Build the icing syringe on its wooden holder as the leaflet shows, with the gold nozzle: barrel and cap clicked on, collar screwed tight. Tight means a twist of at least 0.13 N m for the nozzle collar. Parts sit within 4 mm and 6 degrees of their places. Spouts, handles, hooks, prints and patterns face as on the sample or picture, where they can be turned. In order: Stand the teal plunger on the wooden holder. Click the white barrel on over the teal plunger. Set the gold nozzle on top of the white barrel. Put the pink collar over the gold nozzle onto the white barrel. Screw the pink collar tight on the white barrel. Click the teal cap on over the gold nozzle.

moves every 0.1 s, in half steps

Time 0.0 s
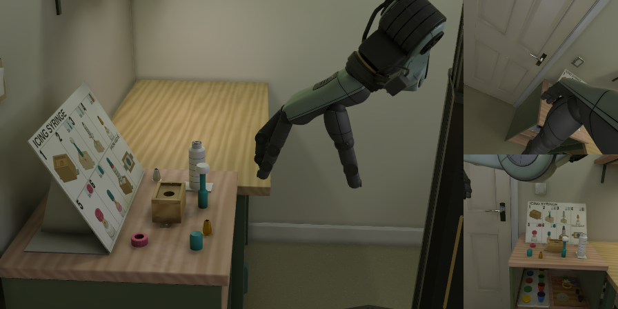C524 R527600455500600500403500526115t519487648i527625649m505626650r484626645e578576528

hold
hold
Ri501500500m501500500r500488501
Ri502500500m502500500r500451492
Ri503500500m502500500r502430465
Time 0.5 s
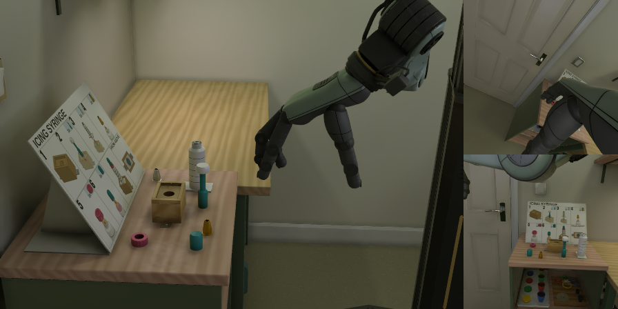C524 R527600455500600500403500526115t519487648i529625649m507626650r483589642e578576528

Rm502500500r503443438
Rr503475446
hold
Rr500500492
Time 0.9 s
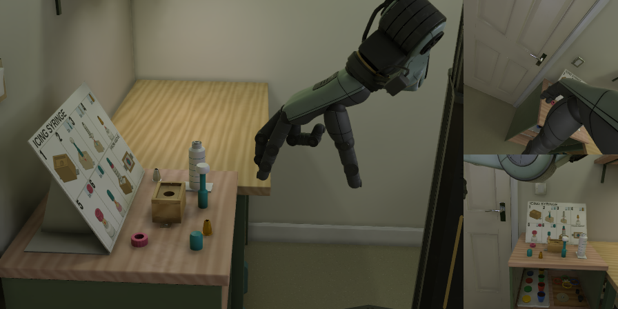C524 R527600455500600500403500526115t519487647i530625649m508626650r486549581e578576528

Ri500499500
R495504515500496500500t500504501i500494501m500496500
R486512535500490500500t500507501i500491501m500493500
R478520558500484500500t500509501i500489500m500490500
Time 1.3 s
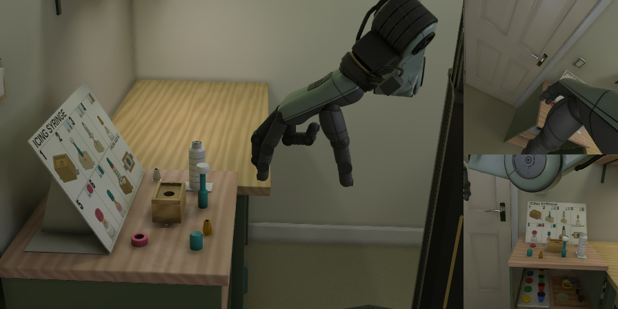C524 R525602460500600500402500521106t520493649i530617650m508620650r486549580e577580532

R470524574500482500500t500510500i500490500m500490500
R465528587500482500500t500510500i500490500m500489500
R465530592500482500500t500511500i500490500m500489500
R464532593502484501500t500510500i500490500m500489500
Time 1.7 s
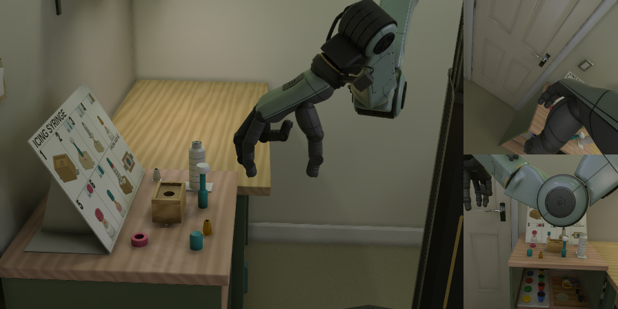C524 R518608480500600499400500507079t520506649i530603650m508606650r486549580e575597547

R463532595502486501500t500511500i500490500m500490500
R463532595501488498500t500511500i500496500m500490500
R463532595501492498500t500503500i500496500m500495500
R461532594502492501500t500503500m500496500
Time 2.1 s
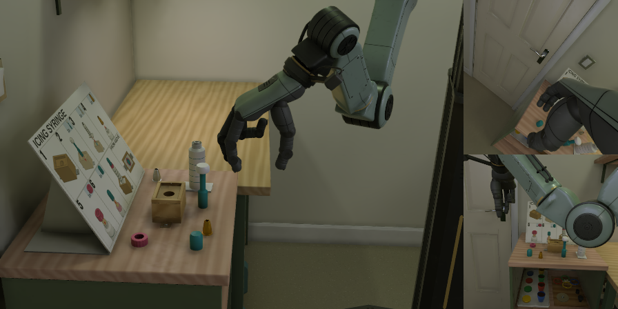C524 R511615498500600499400500499061t520516649i530596650m508596650r486549580e573609564

R462532593502492501500t499500500i500499500m500499500
R464532593502494501500t500511499i500495499m500494499r500500498
R463530595500496500500t500501500i500499500m500499500r500500499
R463530595500496500500t500505500i500497500m500498500
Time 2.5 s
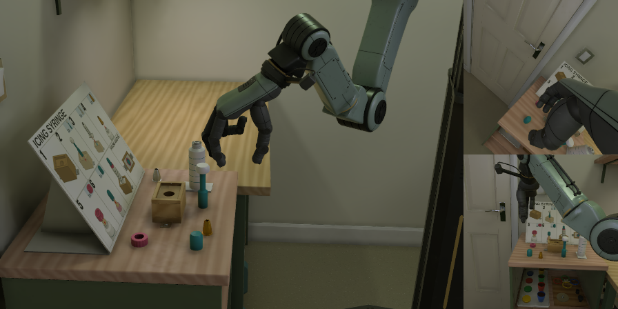C524 R501622522500600499400500493053t519521649i530593650m508592650r486549579e574617580

R463532595502496501500t500497500i500502500m500502500r500500501
R463532595502496501500
R463532595500496500500
R463532595500496500500
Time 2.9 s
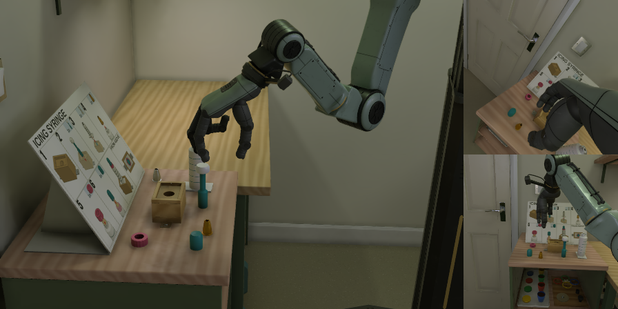C524 R493630543501600499401500489056t519519648i530594650m508594649r486549580e576621594

R463532595502496501500
R462530593502496501500
R463530591500496500500
R469528583500496500500
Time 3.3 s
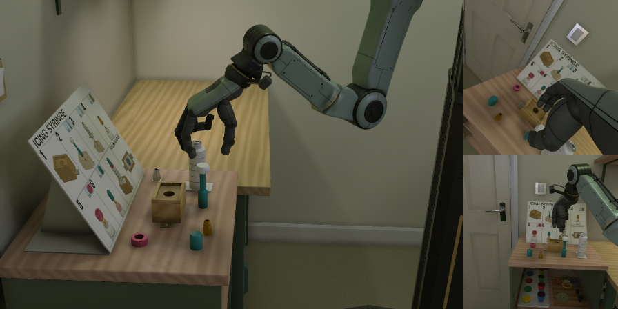C524 R485636564501600499401501486056t519519648i530594650m508594649r486549580e579623603

R475522565501498503500
R485514542
R494506517502500501500
hold
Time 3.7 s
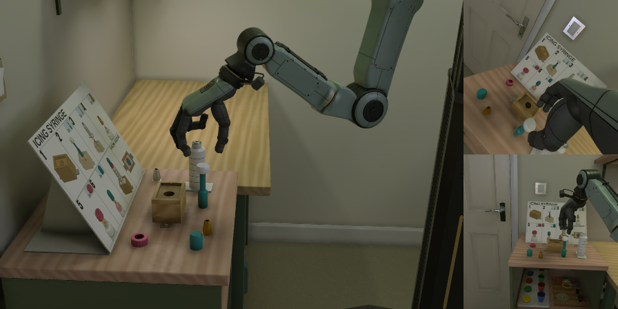C524 R482639571500600500401500485056t519519648i530594650m508594649r486549580e581624607

hold
hold
hold
R499514502t500503500i500497500m500497500
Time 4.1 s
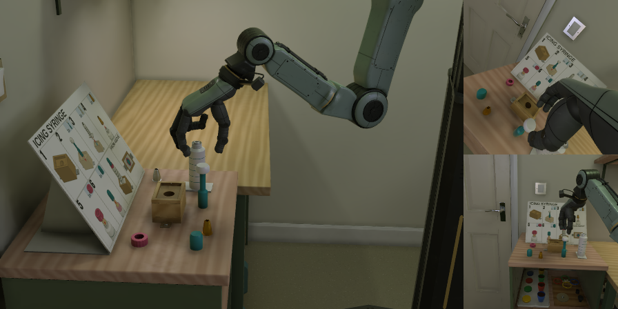C524 R482639571500600500401500485056t519519648i530594650m508594649r486549580e581624607

R499532502t500505500i500495500m500496500
R501542503t500505500m500496500
R500544504t500504500i500496500m500496500
R501538503t500503500i500496500m500496500
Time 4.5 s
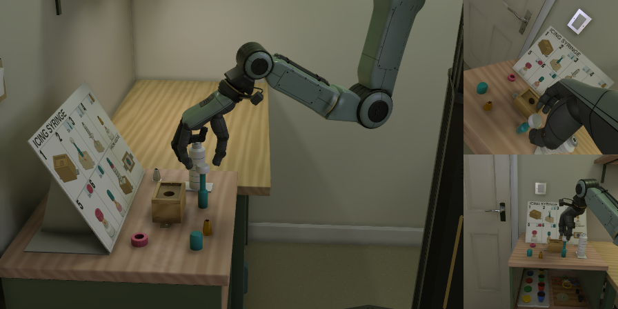C524 R482648572500600500401500485045t520524648i530588650m508588649r486549580e584625608

R500526500t500503500i500496500m500496500
R500514500t500503500i500496500m500496500
Rt500504500i500496500m500496500
Rt500504500i500496500m500496500
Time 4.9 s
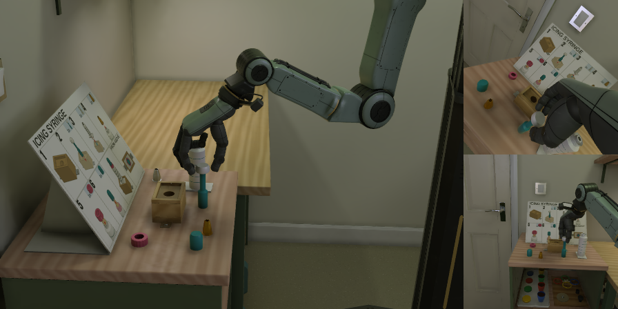C524 R482651572500600500401500485036t520528649i530583650m508583649r486549580e586625609

Rt500504500i500496500m500496500
Rt500504500i501496500m500496500
Rt500504500i501496500m500496500
Rt500504500i500496500m500496500
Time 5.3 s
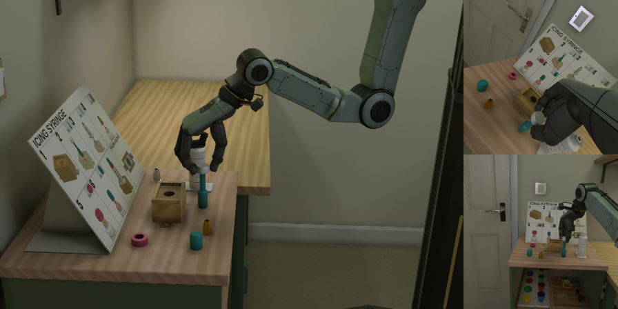C524 R482651572500600500401500485028t520531649i531579650m508578650r486549580e586625609

Rt500499500i500501500m500496500
Rt500503500i499499500m501500500
Rt500509498i499496499m500498499r500500498
R500498500t501511498r500500496
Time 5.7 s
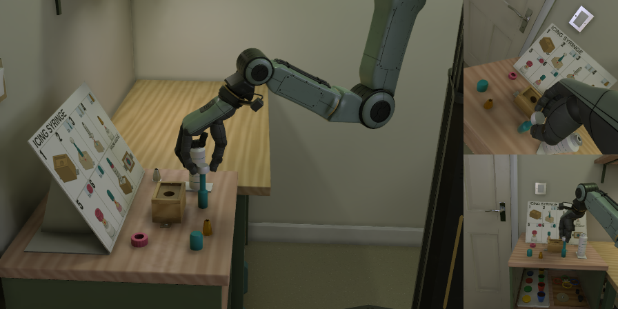C524 R482651572500600500401500485026t519532649i531579650m508578650r486549578e586625609

R500480500t501510497i499495498m500496498
R498460499t501510497i499494498m500495498r500500496
R493440497r500500497
R483426494t501511498r500500497
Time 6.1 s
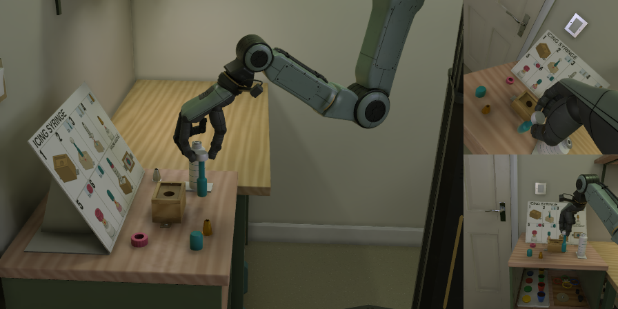C524 R481641571500600500401500485026t520533648i530579650m508577649r487549574e582624607

R465426486500498500500t501512497i499493498r500501497
R448438479t501514497m500494498r500501497
R436466475i499492499r500501497
R431494473r500501497
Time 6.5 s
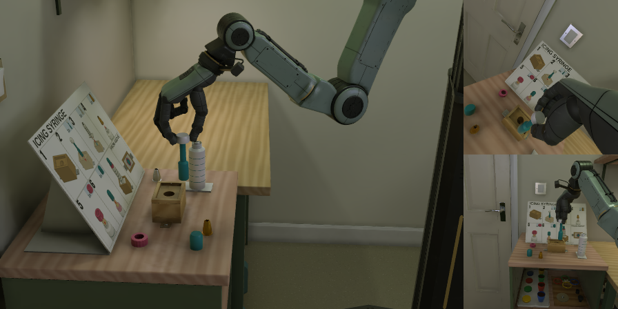C524 R469630567500600500401500484025t520533648i531579650m508577649r486550570e567620602

R446514478i499492498
R466522487r500501498
R485516495
hold
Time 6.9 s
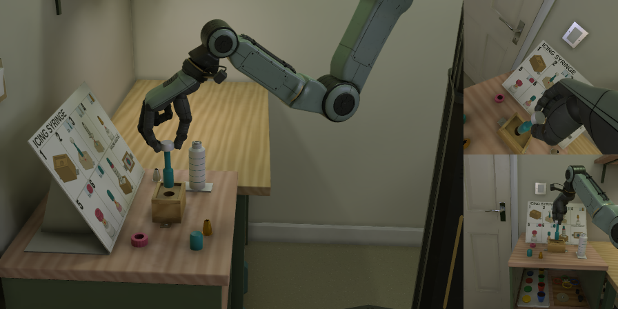C524 R462633564500600500401500484025t519533648i531578650m508577649r486551567e561618599

hold
hold
R503510499499500502500
R503518499
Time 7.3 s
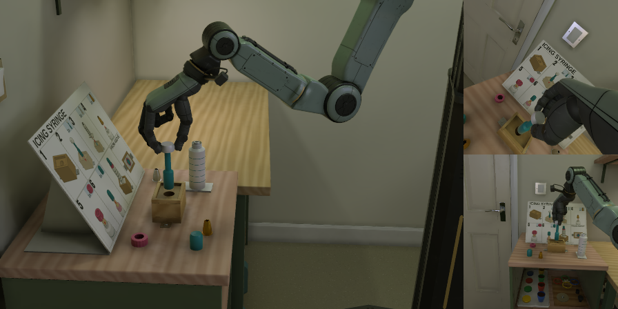C524 R462634564500600500401500484025t519533648i531578650m508577649r486551567e563618600

R502522501
R502522501
R500528500
R500532500
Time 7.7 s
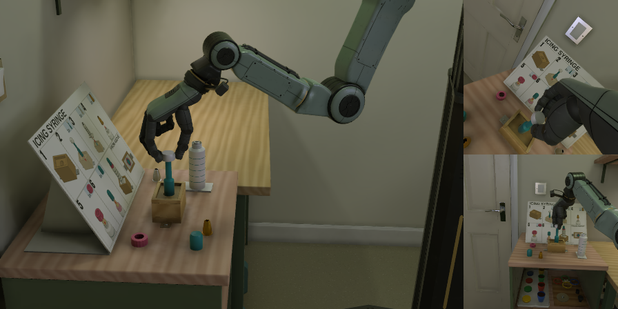C524 R462641564499600500401499484025t519533648i531578650m508577649r486551567e565619601

R500532500
R502526501
R500520500
R500516500
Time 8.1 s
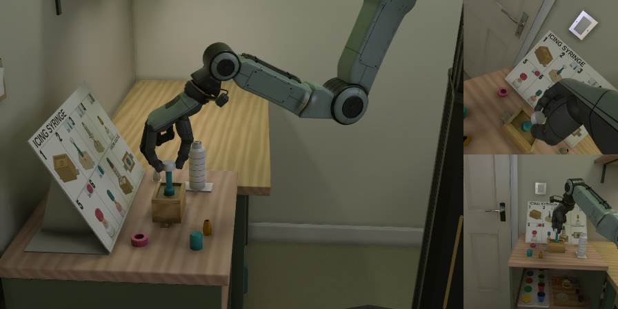C524 R463646564499600500401499484025t519533648i531578650m508577649r486551567e567620602

R500508500
Rt502514496r500501500
hold
hold
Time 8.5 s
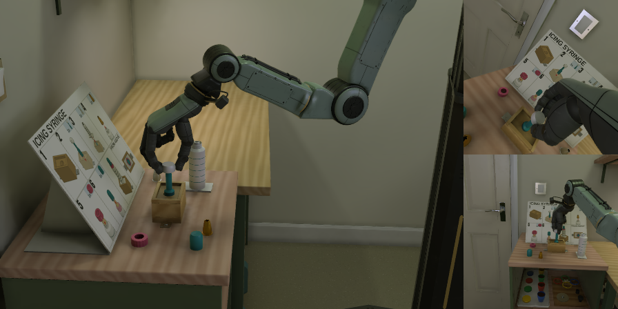C524 R463647564499600500401499484025t520533648i531578650m508577649r486552567e567620602

Rt501507499i500496499m500497499
R500498500t499500500i500499500m500499500r500499500
Rt500499500i500501500m500501500
hold
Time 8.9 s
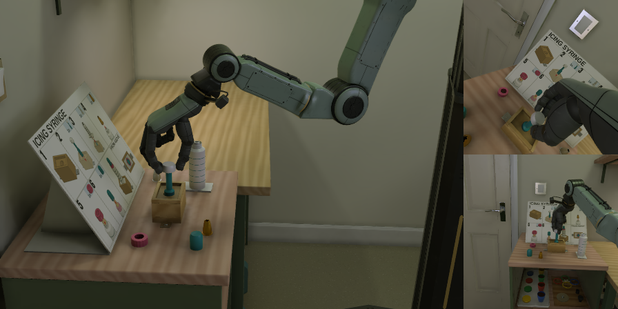C524 R463647564499600500401499484028t519531649i531579650m508578650r486551567e567620602

Rt500500499i500501500m500501500
R500496500t500499500i500501500m500502500
R500480500500504500500t500495500i499505500m500506500r500500501
R502462505500512500500t500492500i500508500m500510500r500498506
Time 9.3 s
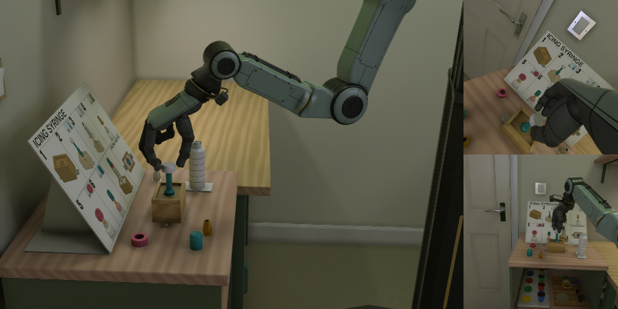C524 R463644564499600500401499487035t519528648i531583650m508583650r486551568e567620601

R513460526500520500500t500490500i500510500m500511500r500497507
R522466548500528500500t500490500i500511500m500511500r500498508
R530480564500534500500t500489500i500511500m500510500r500500506
R533490572501534498500i500508500m500508500r500500505
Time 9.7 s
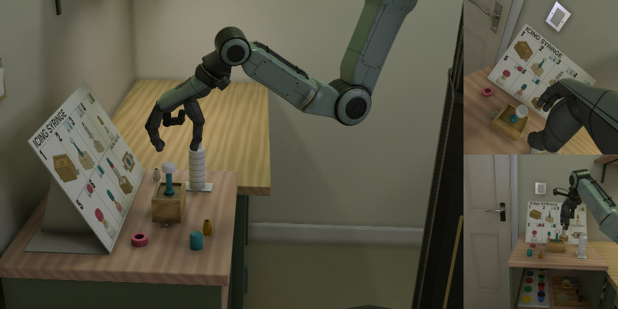C524 R468637575499600499400499509062t519515648i531597650m509597650r486548578e570621603

R533496572501534498500
R533500572501534498500
R532504570501534498500
R531504567501532498500
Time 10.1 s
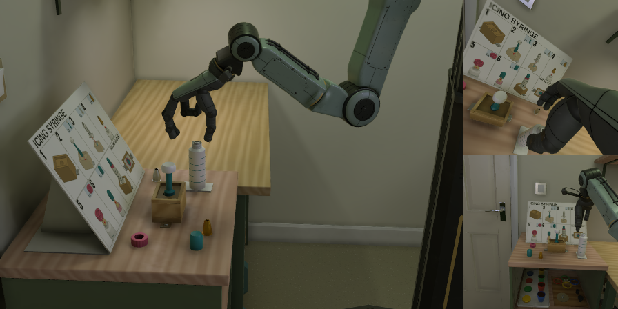C524 R475637591499600499406500534068t519513648i531599650m509600650r487548580e576623606

R525504555503526499500
R518504541503520499500
R510504522
R504502506501502498500
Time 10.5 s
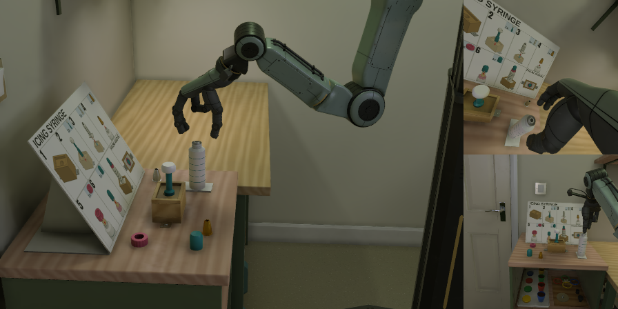C524 R478638598499600500411500545068t519513648i531599650m509600650r487548580e580624608

hold
hold
R495520496t500504500i500499500m500498500
R493542492t500507500i500495500m500495500
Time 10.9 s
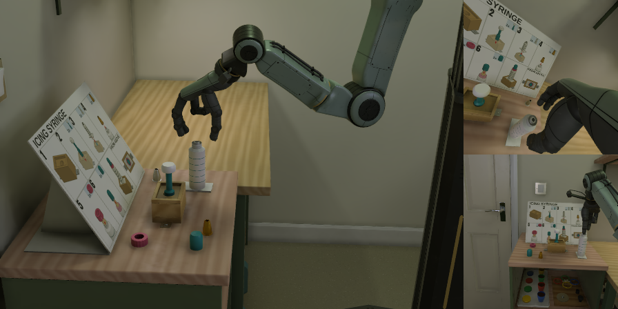C524 R478641597500600500410500545065t519515648i531599650m508599650r487548580e580624608

R494554493
R497556497t500505500i500495500m500495500
R500548500t500503500i500495500m500495500
R502536501t500503500i500495500m500495500
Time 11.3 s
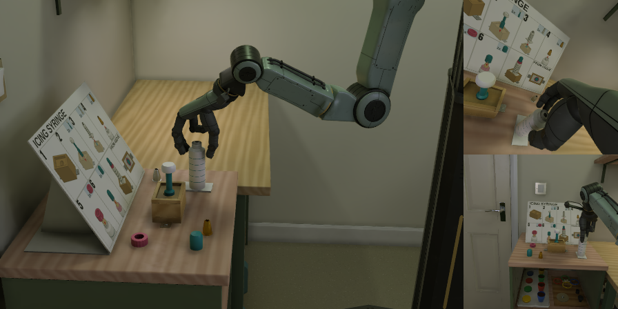C524 R477652597500600500410500545052t519521648i531592650m508592650r487548580e583625609

R500518500t500503500i500494500m500495500
Rt500503500i500494500m500495500
Rt500503500i500494500m500495500
Rt500503500i500494500m500495500
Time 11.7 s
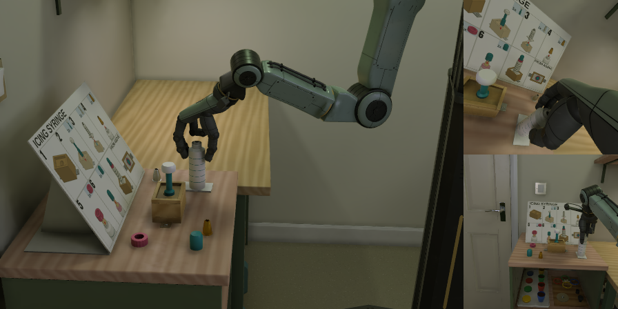C524 R477654597500600500410500545041t520524648i531584650m508585650r487548580e584625609

Rt500504500i500494500m500495500
Rt500504500i500494500m500495500
Rt500499500i500499499m500495500
Rt500507499i499495499m500497499
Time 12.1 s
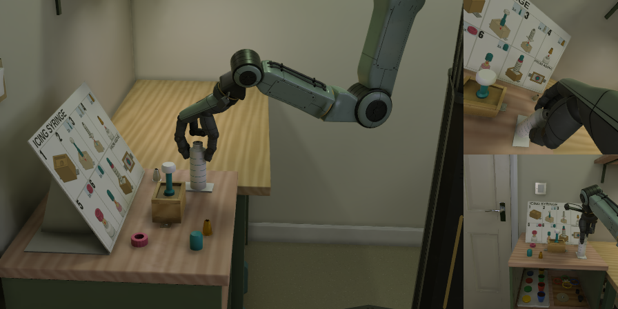C524 R477653597500600500410500545037t519524649i531580650m508581650r487548580e584625609

Rt502523495i498489497m499491497r500501497
Rt503536489i498483495m499486494r500500496
hold
Rt503535489i498481494m499483493r500500497
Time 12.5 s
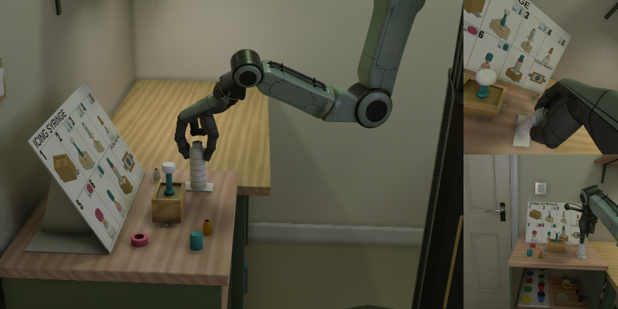C524 R477653597500600500410500545032t520528648i531579650m508581650r487548576e584625609

R499498502t503536488i497480494m499482493r500500497
R499486502500494500500t503537488r500500497
R500470500500488500500t504538487r500501497
R501460498500478500500i497480493m500482492r500501497
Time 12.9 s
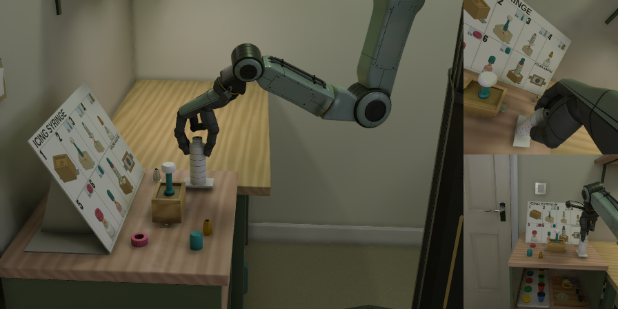C524 R477649597500600500408500539032t519528648i531579650m507580650r486549572e584625609

R499454497500470500500t504540486i497479493m500481492r500501497
R498454495500466500500r500501497
R497454492500464500500
R495454491500464500500
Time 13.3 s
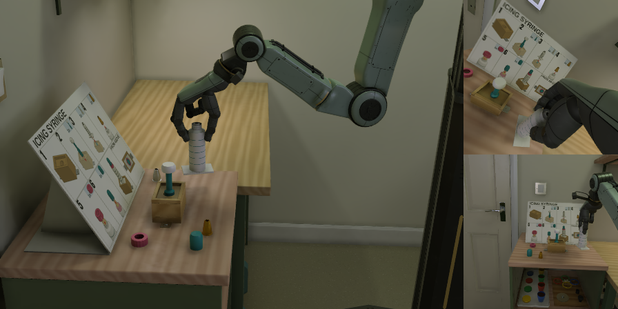C524 R477639595500600500401500513032t519528648i531578650m508580650r486550568e582624610

R492456488500466500500r500502499
R493458486500466500500
R492458483498464499500
R491460481499464497500
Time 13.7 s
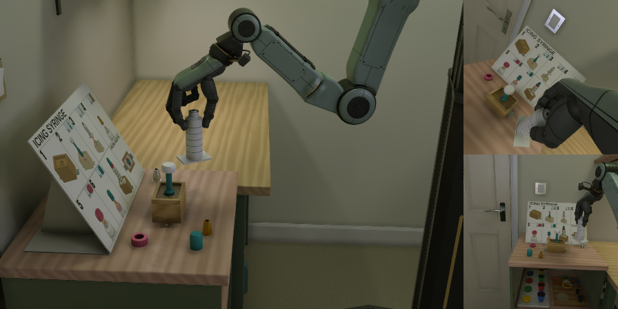C524 R475630592500600500401500485032t519528648i531578650m508580650r486552567e575623610

R488460477500464500500
R487464474500466500500
R486466472498466499500
R487470470498466499500
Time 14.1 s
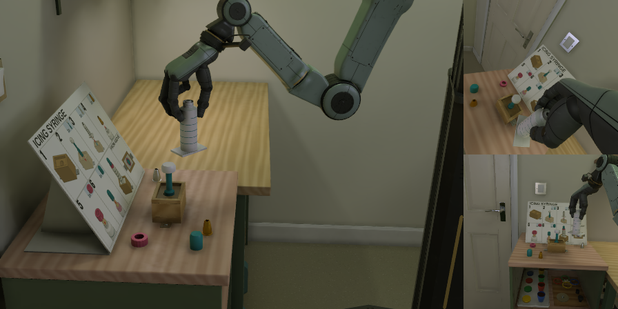C524 R472622586500600500409500459032t519528648i531578650m508580650r486552567e565620610

R485472469500464500500
R483474466500464500500
R484476464498466499500
R483480461498466499500
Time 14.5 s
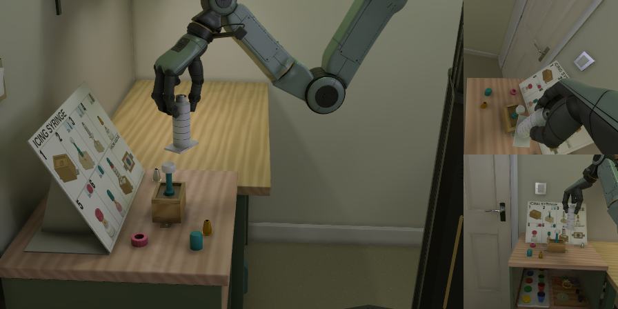C524 R469617578500600500423500436032t519528648i531578650m508580650r486552567e555616609

R483484461500464500500
R483490459500464500500
R483494459498466499500
R483500461498466499500
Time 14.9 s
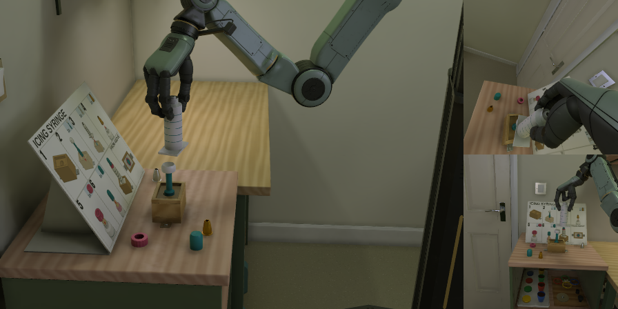C524 R465615569501600500443501418032t519528648i531578650m508580650r486552567e546610606

R482506463499468502500
R487514474499472502500
R493516486498480499500
R498508495498490499500
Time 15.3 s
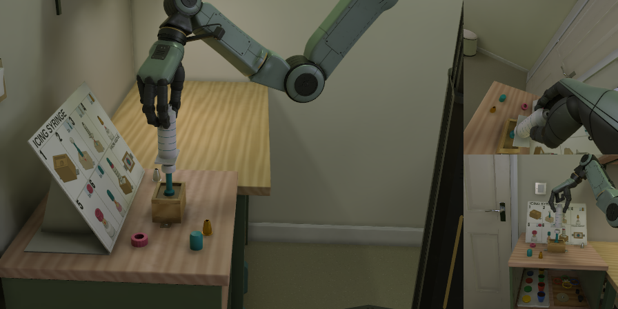C524 R462618564501600500460500408032t519528648i531578650m508580650r486552567e541607605

R500502500
hold
hold
R502508496500502500500
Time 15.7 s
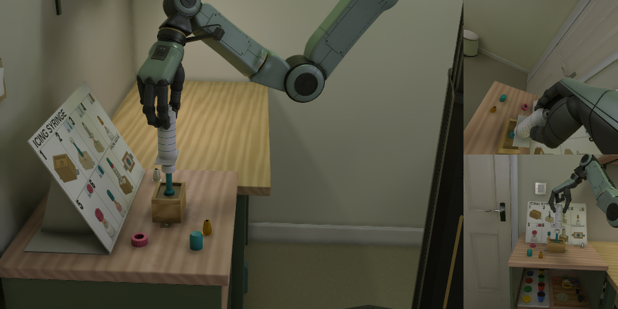C524 R462618564500600500460500408032t519528648i531578650m508580650r486552567e541607605

R500518496499502497500
R499524497
R500528500
R502542501
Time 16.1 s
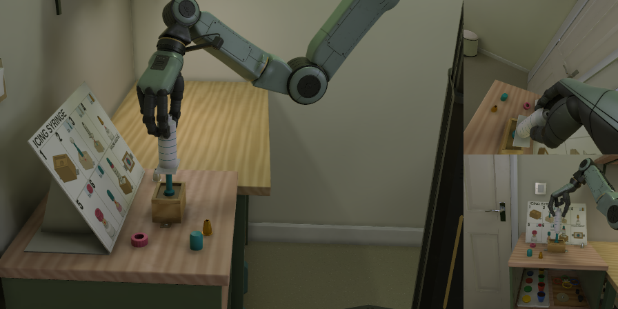C524 R462624563502600500460500408032t519528648i531578650m508580650r486552567e543608605

R502554501
R502560501
R500556500
R500546500
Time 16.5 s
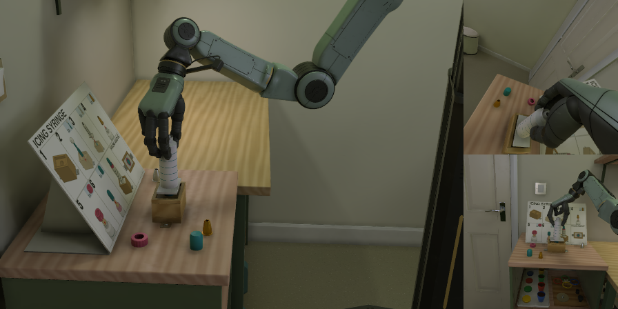C524 R463638563502600500460500409032t519528648i531578650m508580650r486552567e548611606

R500534500
R500530500
R502536501
R502546501
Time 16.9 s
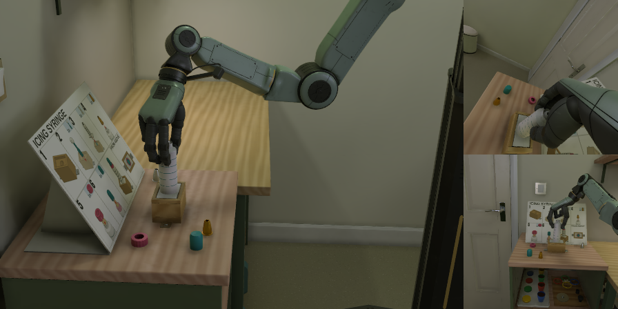C524 R462641563501600499460499409032t519528648i531578650m508580649r486552567e549612606

R502554501
R501546503
hold
R499546502
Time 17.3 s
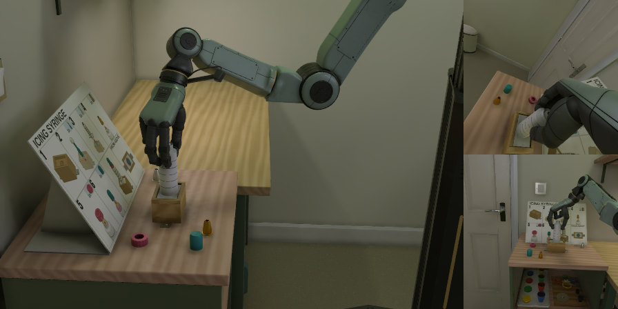C524 R462642563500600499460499408032t519528648i531578650m508580649r486552567e549612606

hold
R501542503
R499532502
R499518502
R501504503
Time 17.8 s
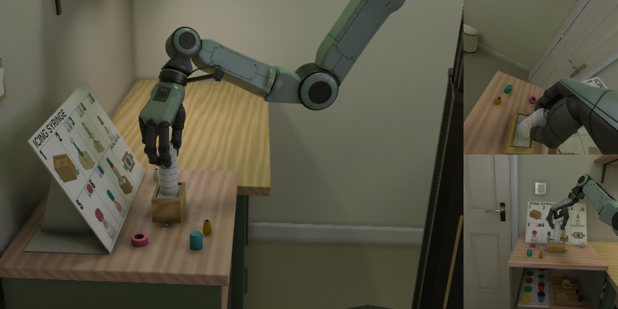C524 R462641563501600500460500408032t519528648i531578650m508580649r486552567e549612606

R501496503
R499494502
hold
hold
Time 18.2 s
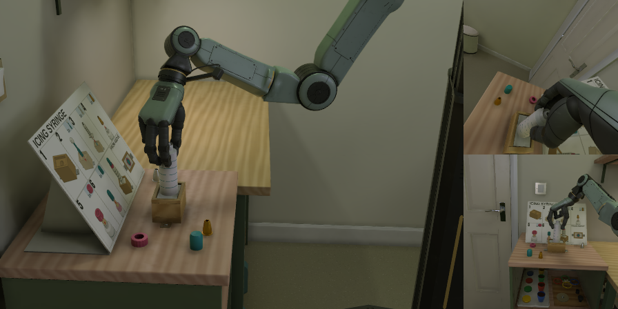C524 R462641563502600499460500409032t519528648i531578650m508580649r486552567e549612606

R500498500t503531491i498484495m499486495
R500500500t501511498i499495499m500495499
Rt500499500i500501500m501500500
R501502503m500501500
hold
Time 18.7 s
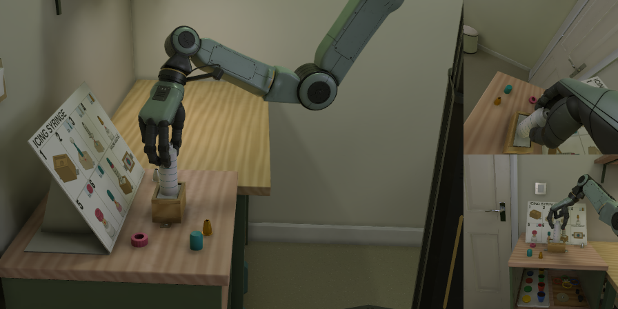C524 R462641563501600499460500409036t519526649i531580650m508582650r486552567e549612606

Rt500500499i499500500m500500499
R500500500t500497500i499502500m500502500
R500494500500502500500t500494500i499508499m500507500r500498503
R500474500500506500500t500493500i500513499m500511500r500497507
R503454499500512500500t500497500i500509499m500507500r500497508
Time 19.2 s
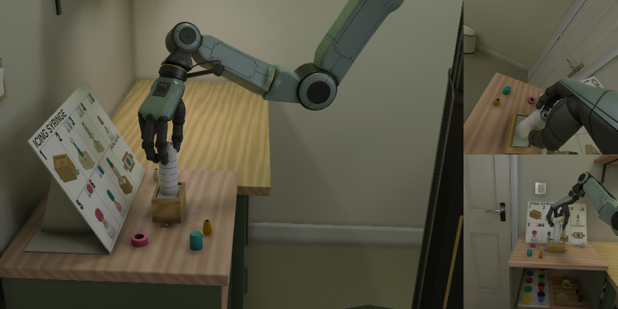C524 R462639563501600499458500409049t519520648i530588650m508589650r487550571e549612606

R506440496500524500500i500503500m500502500r500499507
R512442488500532500500t500501500r500500505
R530476472500536500500r500500503
R546514457502538501500
